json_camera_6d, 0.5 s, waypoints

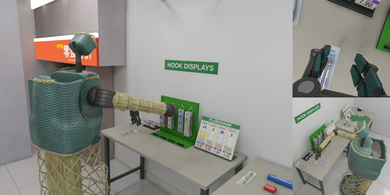R -98 255 2152, 16 92 36, 70 15 -70, 60. Base. Camera 798, 2 -98 -21
{"arm": {"position": [-0.098, 0.255, 2.152], "rotation": [0.694, -0.364, 0.621, 0.701, 0.149, -0.697], "gripper": 0.060}, "base": [0.000, 0.000, 0.000]}

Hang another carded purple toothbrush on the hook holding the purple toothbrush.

{"arm": {"position": [-0.141, 0.292, 2.164], "rotation": [0.700, -0.139, 0.701, 0.714, 0.159, -0.682], "gripper": 0.060}, "base": [0.000, 0.000, 0.000]}
